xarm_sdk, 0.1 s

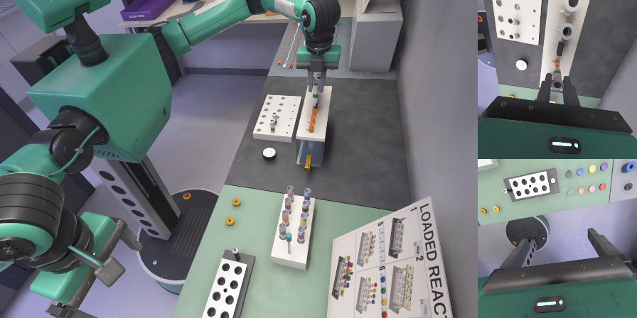R 381 -479 321, 0 0 -100, 0 -100 0, 110. L 633 171 259, 1 0 -100, 100 0 1, 21. Base. Camera 680 -546 748, -30 61 -74, 95 28 -15
right.set_servo_cartesian([380.9, -479.2, 321.3, -179.9, 0.1, 0.0])
right.set_gripper_position(850)
left.set_servo_cartesian([633.5, 170.9, 259.1, 179.7, 0.0, 89.9])
left.set_gripper_position(160)
base.move(0.0, 0.0, 0.0)

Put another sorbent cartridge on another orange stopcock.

right.set_servo_cartesian([381.2, -480.0, 320.7, -179.8, 0.1, 0.0])
left.set_servo_cartesian([633.7, 170.0, 254.4, 179.8, 0.0, 89.4])
left.set_gripper_position(0)
